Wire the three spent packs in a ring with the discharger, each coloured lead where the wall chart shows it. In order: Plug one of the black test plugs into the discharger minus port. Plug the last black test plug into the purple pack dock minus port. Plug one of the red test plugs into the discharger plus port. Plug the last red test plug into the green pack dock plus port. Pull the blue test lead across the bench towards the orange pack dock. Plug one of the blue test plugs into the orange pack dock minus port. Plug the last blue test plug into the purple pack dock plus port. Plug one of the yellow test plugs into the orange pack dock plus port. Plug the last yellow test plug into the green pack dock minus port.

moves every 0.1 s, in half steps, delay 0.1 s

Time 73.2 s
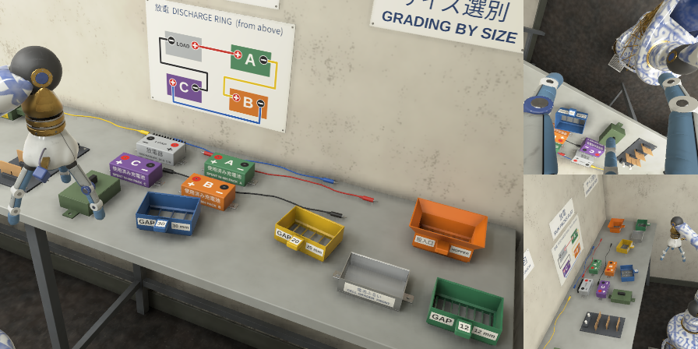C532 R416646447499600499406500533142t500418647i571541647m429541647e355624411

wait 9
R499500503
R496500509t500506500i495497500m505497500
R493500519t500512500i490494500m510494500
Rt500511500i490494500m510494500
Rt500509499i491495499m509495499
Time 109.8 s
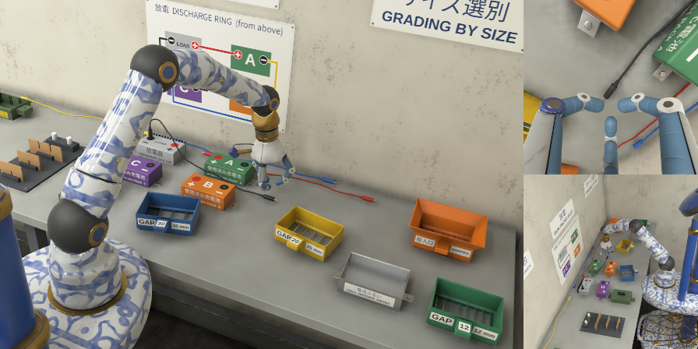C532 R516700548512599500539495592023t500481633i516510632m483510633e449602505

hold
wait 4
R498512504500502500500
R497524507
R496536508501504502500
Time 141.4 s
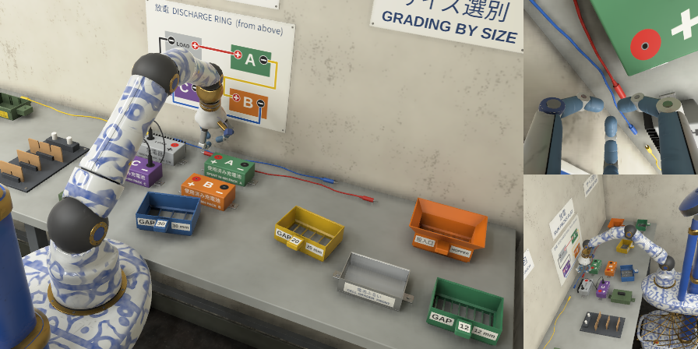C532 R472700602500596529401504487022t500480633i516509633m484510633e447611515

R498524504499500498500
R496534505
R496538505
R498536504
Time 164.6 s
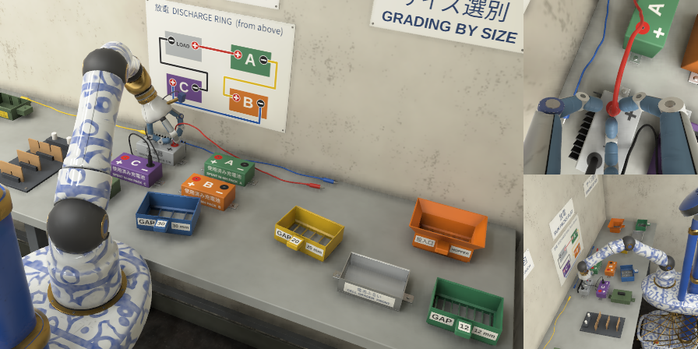C532 R445697596548588500452526416026t500479633i518510633m482512632e419613524

R500502503500500500500m495505504
R501500504500500503500m496503503
R501498504499500516500
R502494503499498530500m499499500
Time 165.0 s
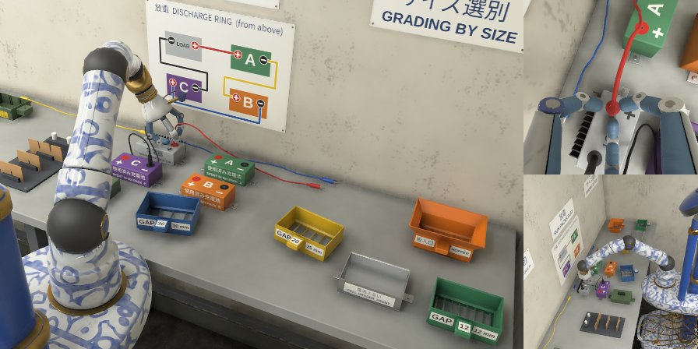C532 R445696596547588500452526416029t500479633i518510633m479515635e419613523

R503488500500500539500m500498499
R504486499500500546500m501497499
R504490502500500546500m502497498
R504494502500500542500m503497498
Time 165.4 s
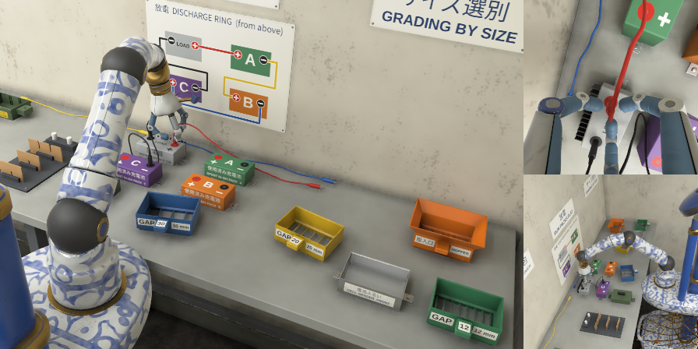C532 R445694595518598500446509416029t500479633i518510633m479513635e430611521

R501500504501500529500
R501502504m502498499
hold
hold
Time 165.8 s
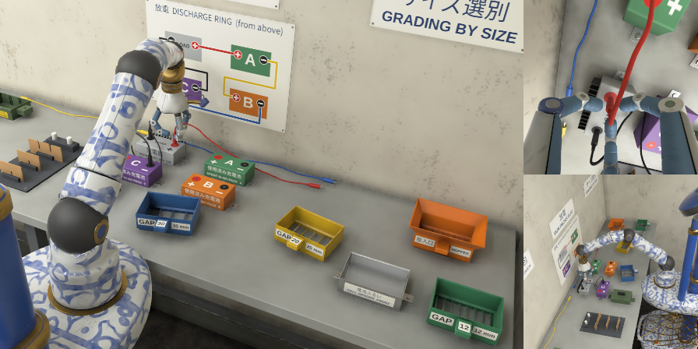C532 R445693595501600500446501416026t500479633i518510633m481511633e438611519

hold
hold
R501496504498500501500t500501500i499500500m502499500
R501490504t500505500i496498500m505498500
Rm505498500
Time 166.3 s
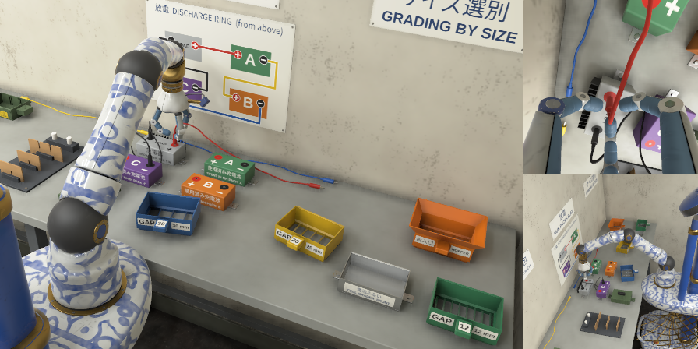C532 R445692595501600500445500416025t500480633i518510633m483510633e438611519

Rt500505500i496497500m505497500
Rt500504500i496497500m505497500
Rt500504500i496497500m505497500
Rt500504500i495498500m505497500
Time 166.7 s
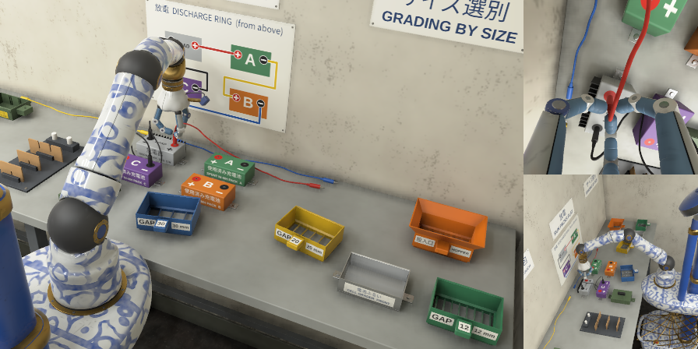C532 R445691595501600500445500416012t500486633i513507633m489507633e438611519

Rt500505500i495498500m505497500
Rt500505500i495498500m505497500
Rt500500499i495497500m500500499
Rt500505497i495496496m507496495
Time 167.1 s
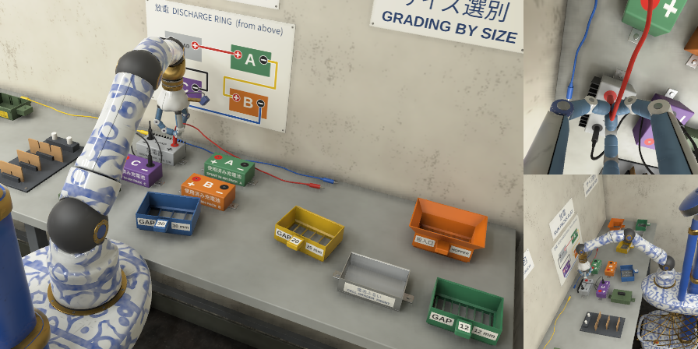C532 R445691595501600500445500416003t500490634i508505634m493505634e438611519

Rt500514489i484490484m518489483
Rt500519486i479488478m523486477
hold
Rt500517486i480488479
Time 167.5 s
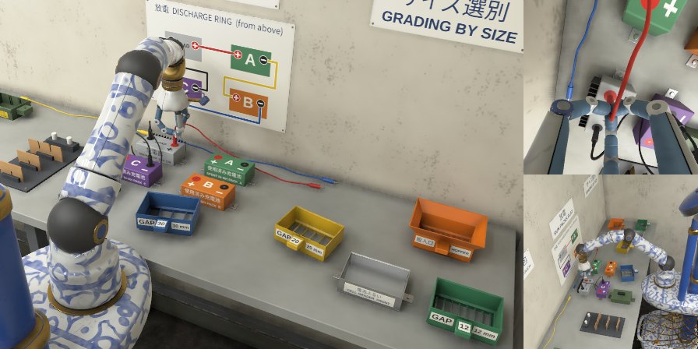C532 R445691595500600500445500416002t500491633i507505633m492505634e438611519

Rt500516487i481488480m522487478
Rt500508492i489493488m513491487
Rt500496497i502501496m499500495
R499502506t500489500i510505500m490505499
Rt500488501i512507501m489506500
hold
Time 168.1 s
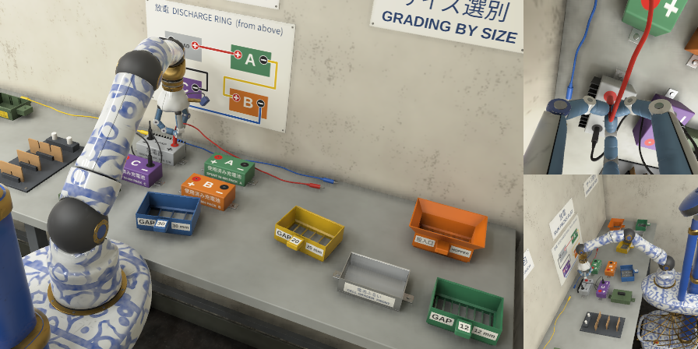C532 R445691595500600500445500416008t500487631i509506631m491506630e438611519

Rt500497500i504502501m496502501
hold
Rt500501500
hold
R500504503
R498508504
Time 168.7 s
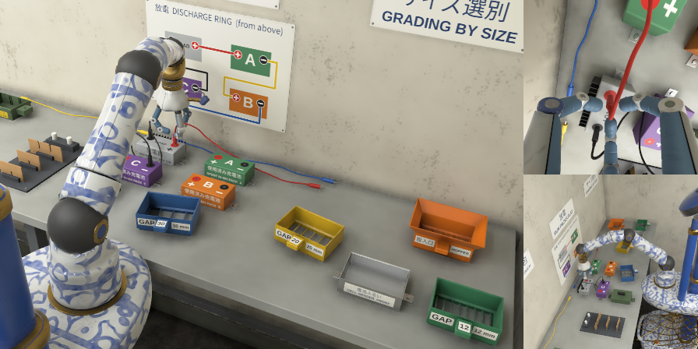C532 R445691595501600500445500416026t500479633i518511633m482510633e438611519

R498510504
hold
hold
hold
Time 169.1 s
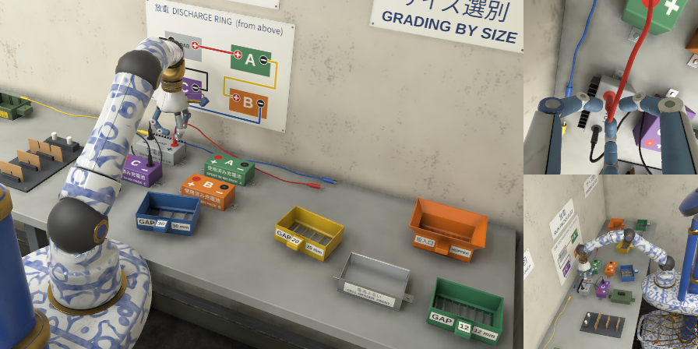C532 R445692595501600500445500416026t500480633i518510633m482510633e438611519

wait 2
R499500506501500502500t500504500i496498500m503498500
R499498506t500505500i495497500m504498500
R499498506m504498500
Rt500504500i495497500m504497500
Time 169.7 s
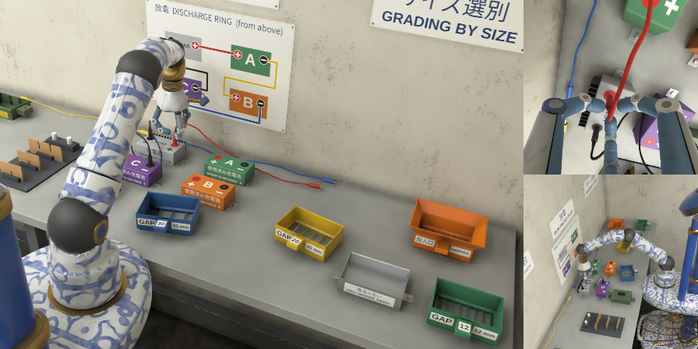C532 R445691595500600500445500416018t500483633i515509633m485509633e438611519

Rt500504500i495497500m504497500
Rt500504500i495497500m504497500
Rt500504500i495497500m505498500
Rt500504500i495497500m505498500
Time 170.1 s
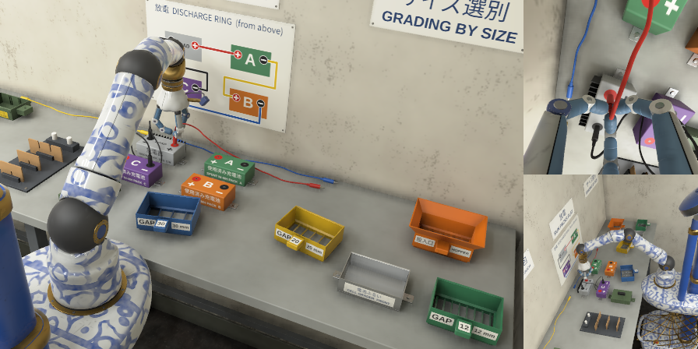C532 R445691595500600500445500416008t500488633i509505633m489506633e438611519

Rt500499500i499500499m505498500
Rm505497500
Rt500505497i493496495m505497496
Rt500514491i483490486m514492486
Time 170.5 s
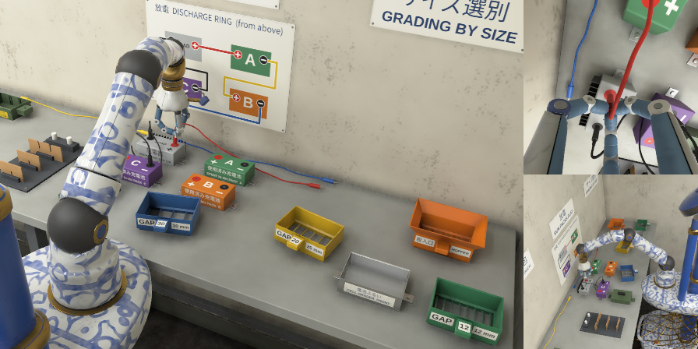C532 R445691595500600500445500416004t500488633i508505633m494503633e438611519

Rt500518487i478487479m519489479
hold
R499506506i478486478
R499510506
R499516506t500518485i476485476m521488478
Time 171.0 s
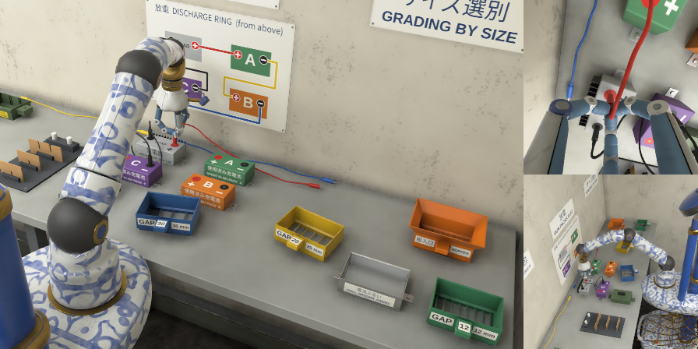C532 R445691595500600500445500416002t500490633i508505633m494504632e438611519

R499522506t500520483i474484472m523487474
R499524506t500522481i472483469m525486471
R501526504498500501500t500523480i472482467m525485469
R501524504
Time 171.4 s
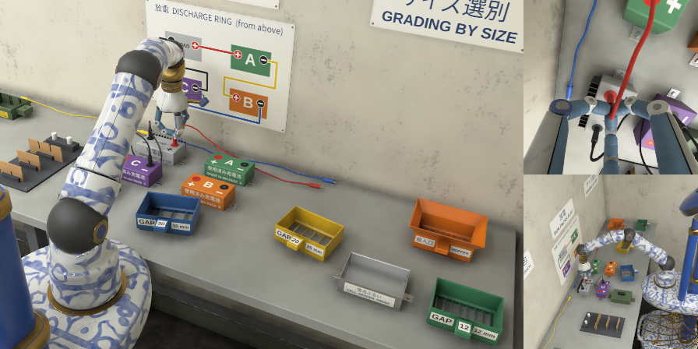C532 R445692595500600501445500416002t500490633i508506633m494504632e438611519

R501526504
R501530504
R501532504
hold
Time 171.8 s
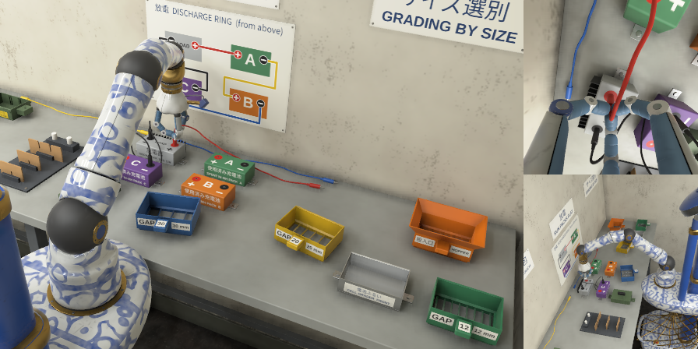C532 R444693595500600501445501416002t500490633i508506633m494504632e438612520

hold
R502504506t500522481i471483468m525485471
R502504503t500515487i478487478m519489480
Rt500501496i495496492m502498494
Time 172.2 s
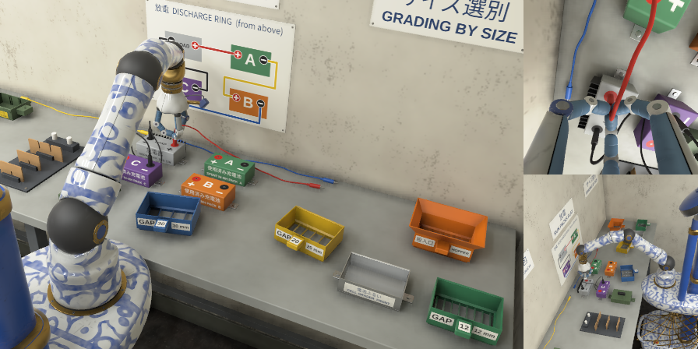C532 R445693596500600500445500416002t500490633i508506634m494504632e438612520

R498502504t500500499i500499498m498501499
R485484506t500493500i507503499m491505501
R467460506t500490501i511505500m487507502
R446440506i510505500m491505501
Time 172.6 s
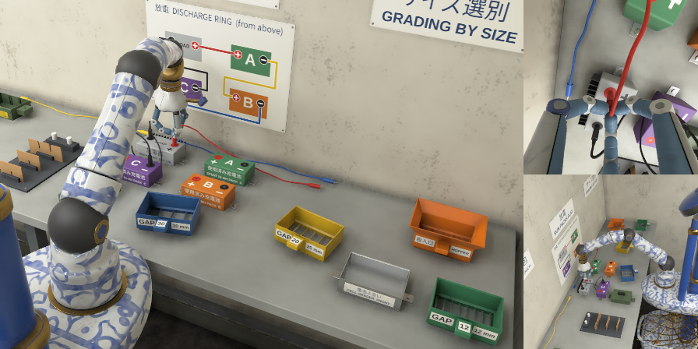C532 R442690596500600500445500416011t500486632i511506632m489506632e438611519

R435428509t500497500i504503500m496502500
R459412507500504500500i500501501
R497408502500514500500
R548438491500536500500
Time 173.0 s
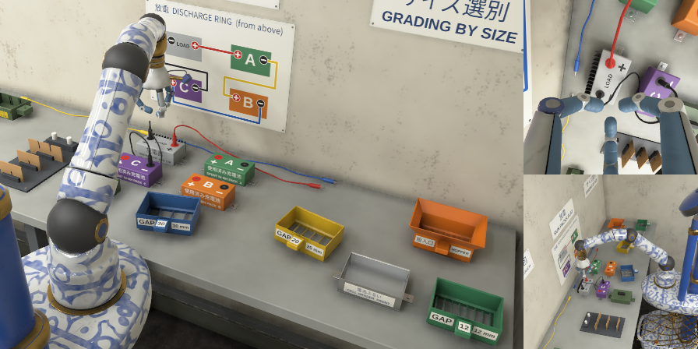C532 R433672596500600501443501418024t500481632i517510632m483510632e432607517

R585474482502556499500
R605496476503566498500
R607502474503570498500
R607504474504570499500
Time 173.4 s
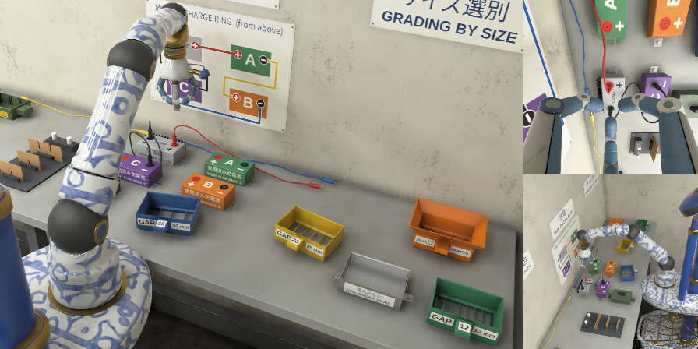C532 R451666591502600502415503448023t500481632i517510633m483510632e436604513

R610502477504570499500
R607502474504568499500
R605504476506566498500
R607504474506568498500
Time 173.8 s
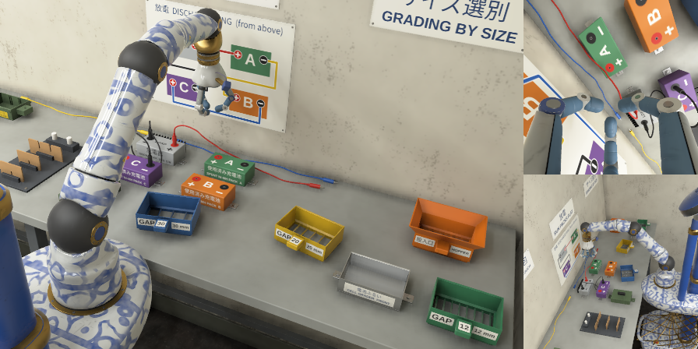C532 R475666585504600505400504498023t500481632i517510633m483510632e442603509

R608504476507568500500
R605504476507568500500
R604502474507568500500
R605502473508570501500
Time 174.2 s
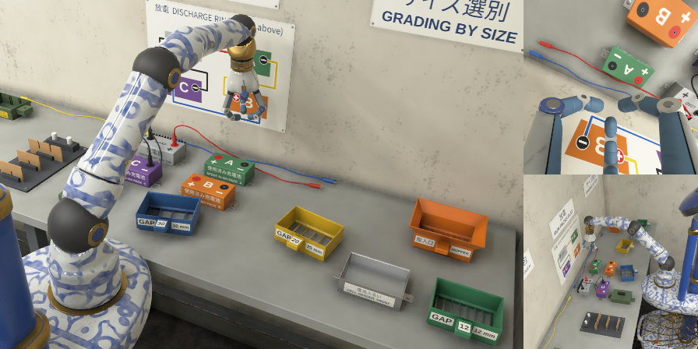C532 R498666579507600507412502548023t500481632i517510633m483510632e449605508

R605504473508568501500
R603510472508566501500
R599518470509568503500
R591534470511570502500
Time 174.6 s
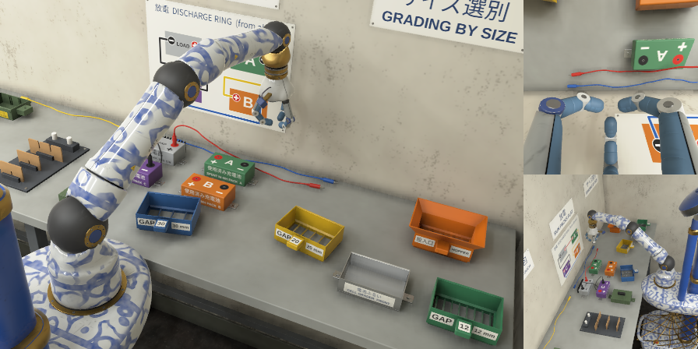C532 R518667574509599509443498582023t500481632i517510633m483510632e459612509

R581550473511568502500
R572570477511564502500
R565586484509560503500
R553598492509550503500
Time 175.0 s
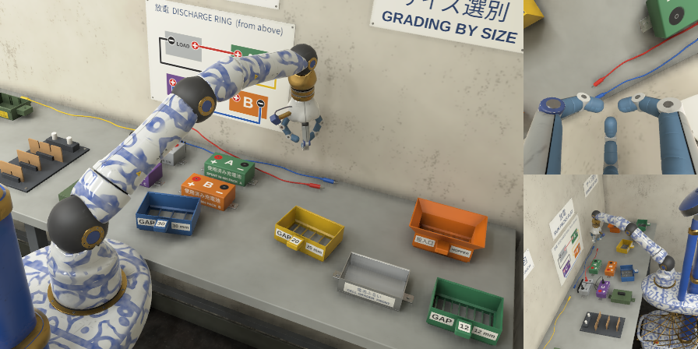C532 R539679567511599512496489599023t500481632i517510633m483510632e468619508

R542602500508534501500
R526586506503518500500
R512564511
R504538509
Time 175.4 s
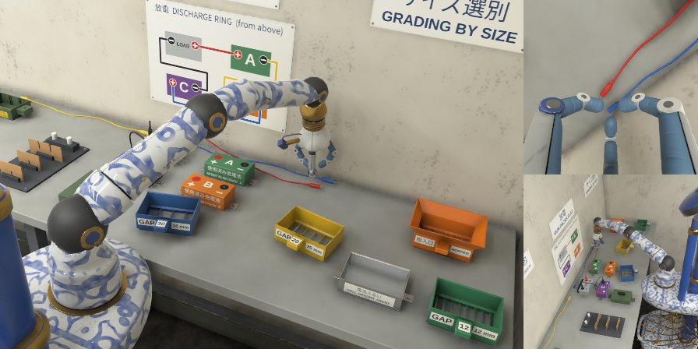C532 R547698566512598513519485597023t500481632i517510633m483510632e474629509

hold
hold
hold
hold
R501512504502504499500
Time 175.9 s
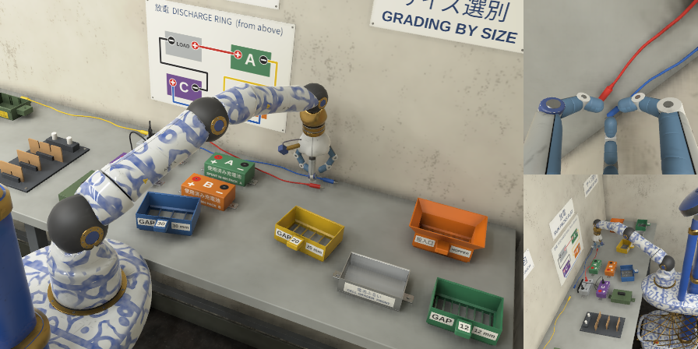C532 R547701567513598513518485597023t500481632i517510633m483510632e474632510

R501522504502508499500
R502530503502508499500
R503536505502508499500
R502532503502506499500
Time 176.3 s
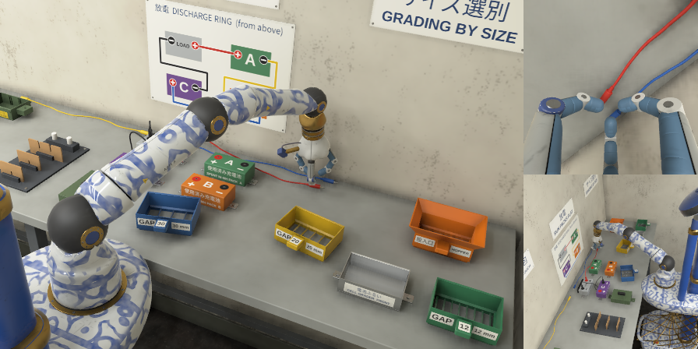C532 R547704567513598513522484596023t500481632i517510633m483510632e474632510

R500524503
R500514503
hold
hold
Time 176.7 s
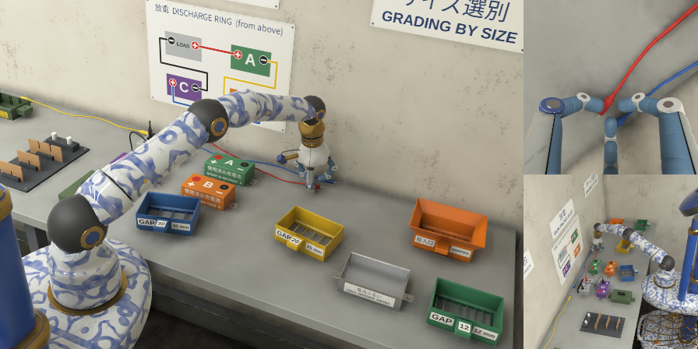C532 R548709567514598514525483595023t500481632i517510633m483510632e474633511

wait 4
R498502501
hold
hold
hold
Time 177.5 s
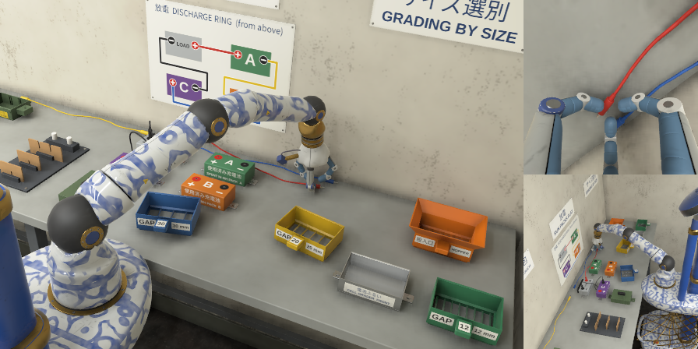C532 R548709567515598514525483595023t500481632i517510633m483510632e474633511

R498506501
R497508500497502500500
R497510500
R497510502
R500508503
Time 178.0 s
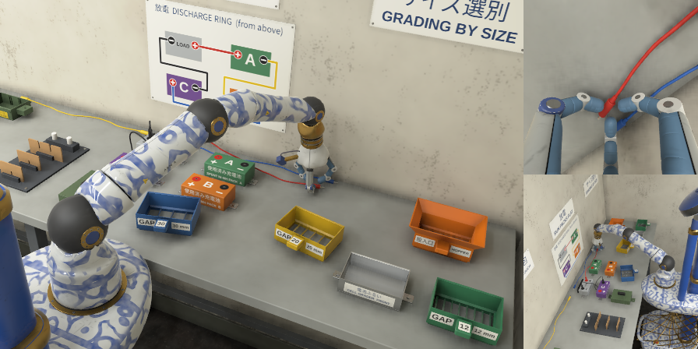C532 R548710567515598513525484595023t500481632i517510633m483510632e474633511

R500508503
R500508503
R500508503
R500508503
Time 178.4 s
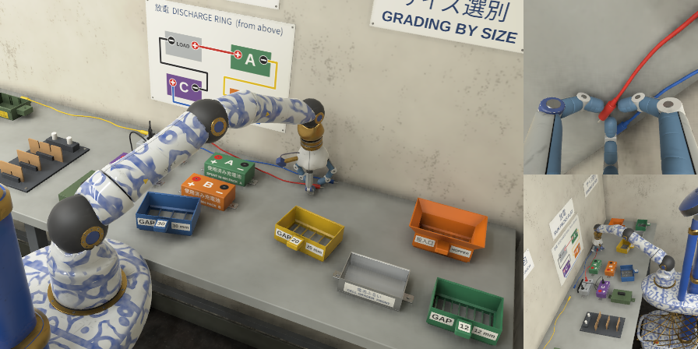C532 R548711567515598513525484595023t500481632i517510633m483510632e474633511

R500502503t500500501
hold
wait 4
R498506504t500504500i496497500m504498500
Rt500505500
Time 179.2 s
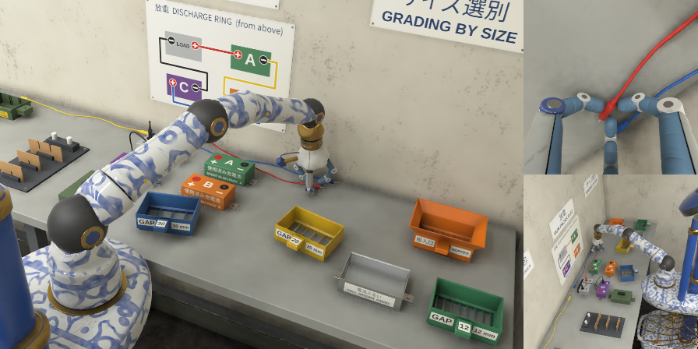C532 R548711567515598513525484595023t500481633i517510633m483510632e474633511

Ri495497499m504498500
Rt500499500i498499499m499500500
Rt500500499i497498498m502498498
Rt500502498i496497497m504497497
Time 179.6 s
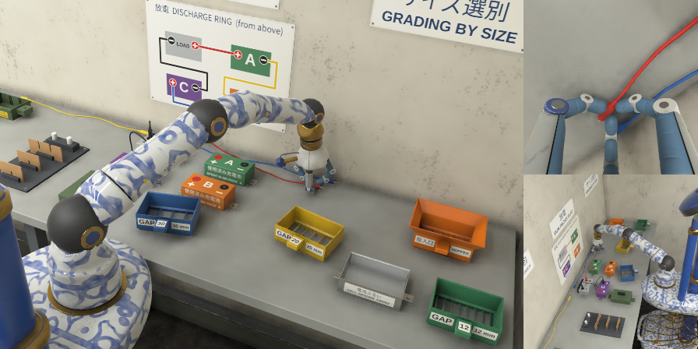C532 R548711567515598513525484595016t500485632i513508633m486509633e474633511

hold
R500504503t500503499
hold
Rm501498499
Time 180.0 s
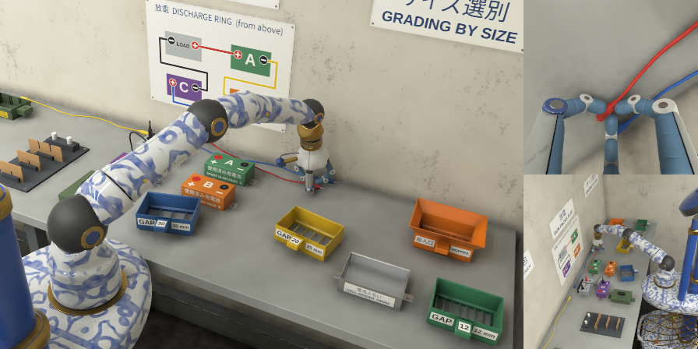C532 R548712567515598513525484595013t500485632i512508632m488508631e474633511

Ri498497498
hold
hold
hold
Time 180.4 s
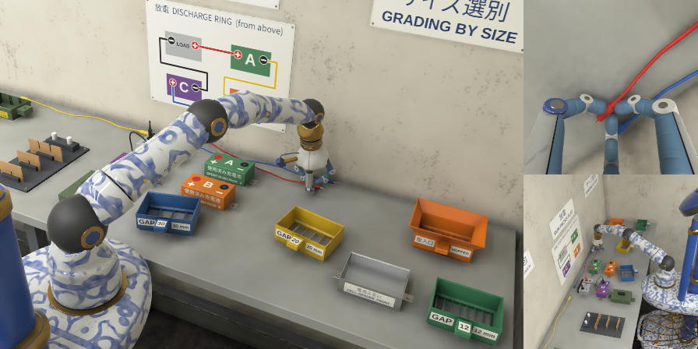C532 R548712567515598513525484595013t500485632i512508632m489508631e474633511

Ri498496498m500497499
hold
hold
R500498503t500506496i494494495m504494496
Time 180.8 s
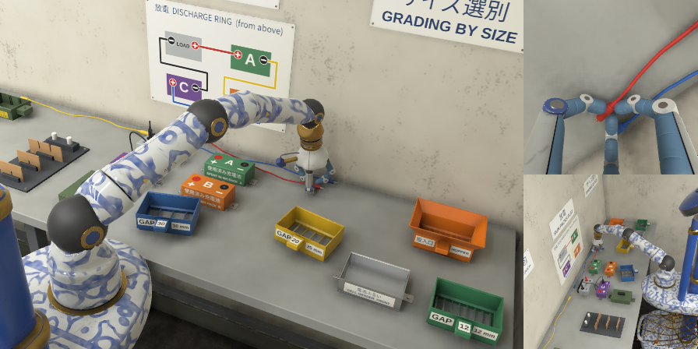C532 R548712567515598513525484595013t500485632i512507632m488508631e474633511

R500492503t500511493i489491491m510491492
R500484503t500513491i486490488m512489489
R498478501t500512492i490491491m509491492
R498466501t500509494i494492494m503492496
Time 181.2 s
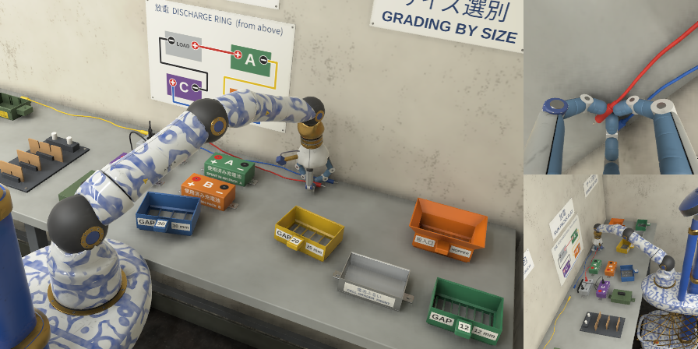C532 R548710567515598513525484595010t500485631i510507631m491507630e474633511

R500458503t500509495m501491497
R498472504
Ri495491495m501491496
hold
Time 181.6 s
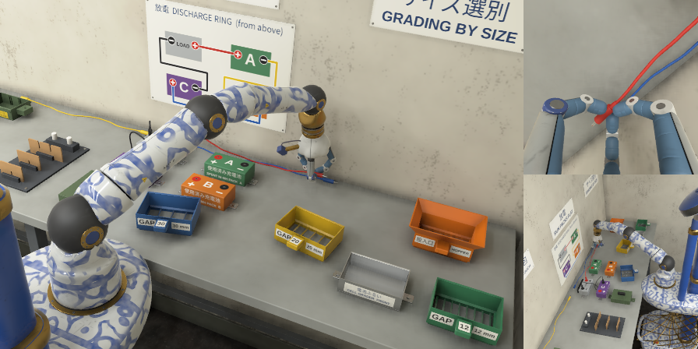C532 R548702567515598513525484595008t500485631i509507631m492507631e473630510

Rt500510494i496491495
hold
hold
hold
R494480499501502502500t500511493m501491496
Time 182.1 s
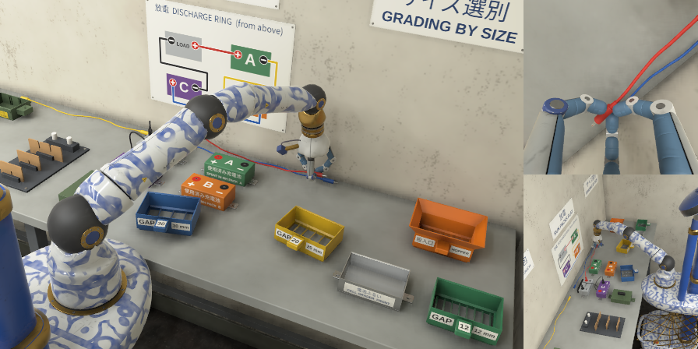C532 R548702567515598513525484595008t500485631i509507631m492507631e473630510

R485456493503502505500
R461436483506502508500
R441428475507504510500
R427424468508506511500t500512492i496490494m501490495
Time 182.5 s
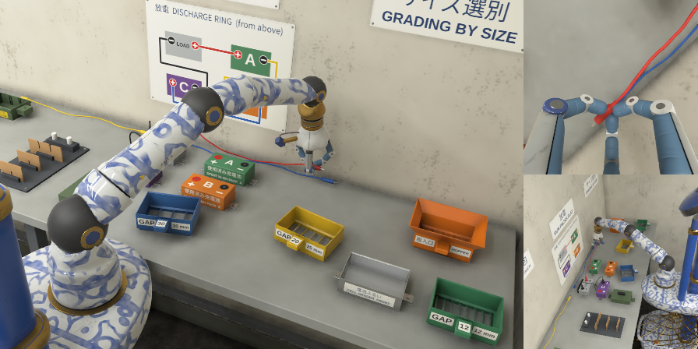C532 R544693565512598515527482595008t500485631i509507631m492507631e471623507

R423428466508506514500t500513491i495489493m503489494
R422434464509506516500t500515489i493488491m504488492
R419434464509506516500t500514490m505488491
R417434465509506516500t500513491i493487491m505488492
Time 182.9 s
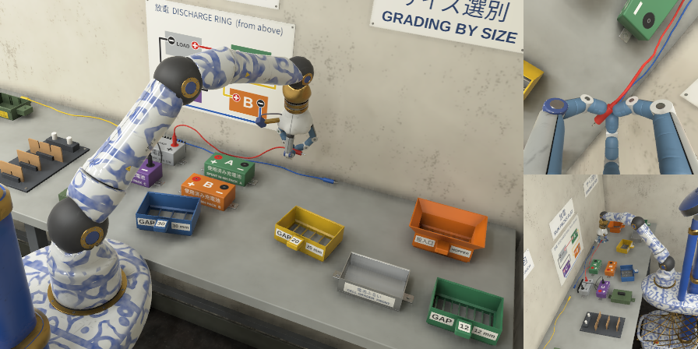C532 R530679558505598521532479592008t500485631i509507631m492507631e460603496

R413438470509506516500
R408446476507504517500
R401452484507504517500
R396462494508506519500
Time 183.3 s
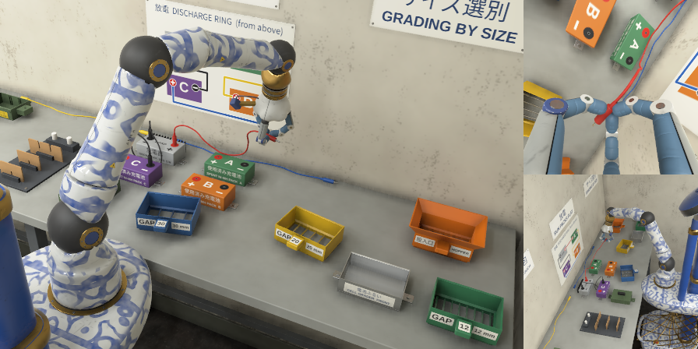C532 R509663549495596528540476589008t500485631i509506631m492507631e447590484

R393472504508506519500i494487492m504488492
R392482512507506517500
R389488519507504517500
R388492522507504517500m503487493
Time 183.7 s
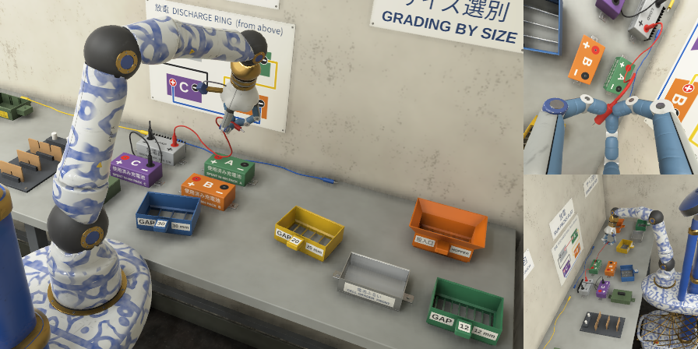C532 R487656549485593535547475585008t500485631i509506631m492507631e435584474

R391494522507504517500
R388494525507504517500
R393496528507506517500
R410510546510506522500
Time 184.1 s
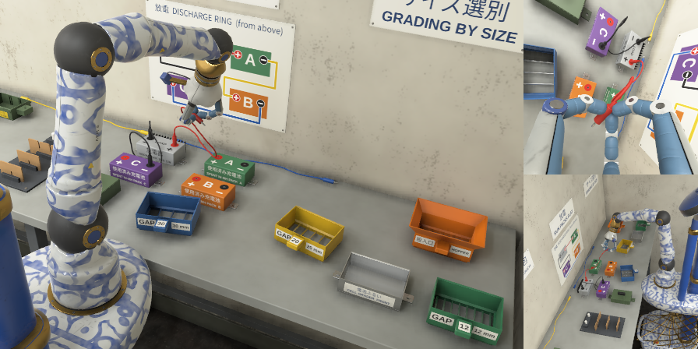C532 R465653552477589540552476582008t500485631i509506631m492506631e426581467

R440526564511506526500
R492542576511506526500
R542552578509506523500
R570556576508506519500
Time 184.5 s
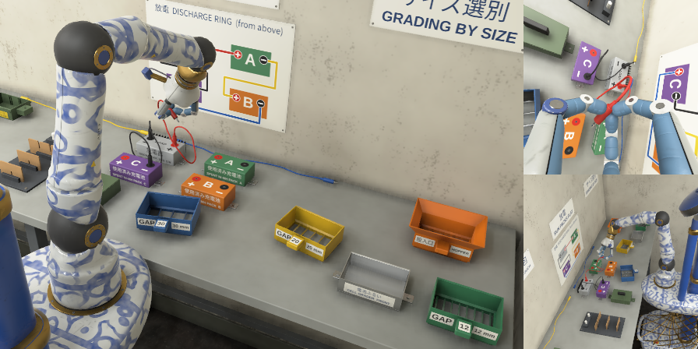C532 R449657564464580548560481577008t500485631i509506631m492506631e428582472

R578558573507506517500
R573564566508504514500
R570574561506504513500
R558588552505504511500
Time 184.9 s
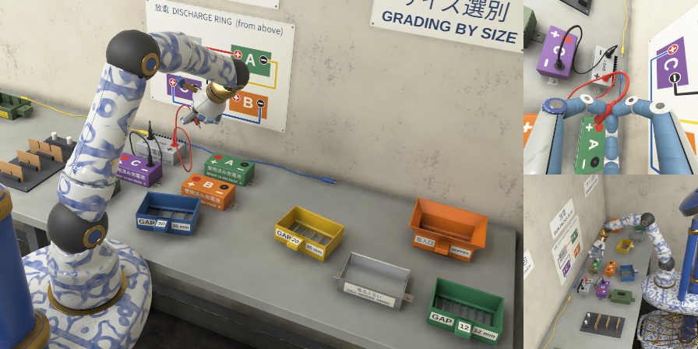C532 R462667578456573552565486575008t500485631i509506631m492506631e445591489

R542596536505504507500
R525580522
R510558510503502500500
R503536505
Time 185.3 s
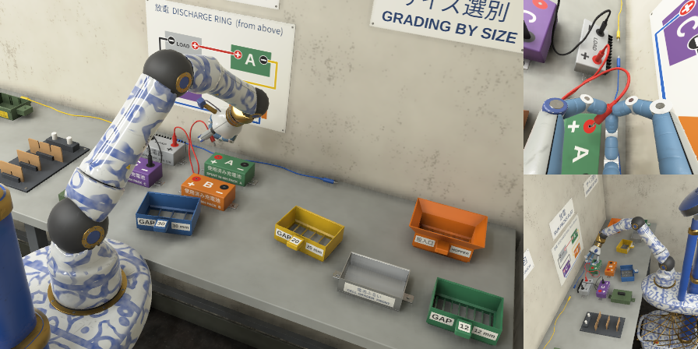C532 R472686587452568556567488573008t500485631i509506631m492506631e457603499

R502522503500500500500t500510493i498491496m499491496
R501514502
hold
Rt500512492
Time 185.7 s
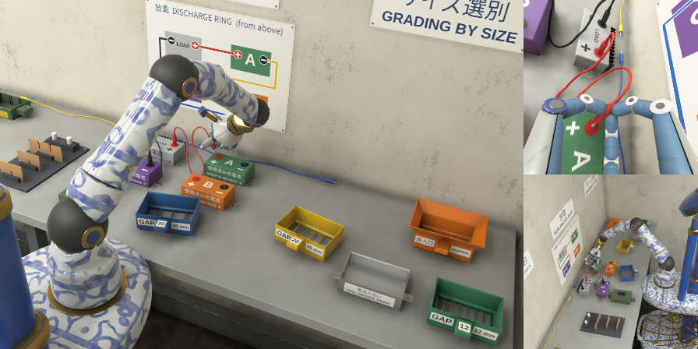C532 R473691588452567556568488573008t500485631i509506631m492506631e459605501

hold
hold
hold
hold
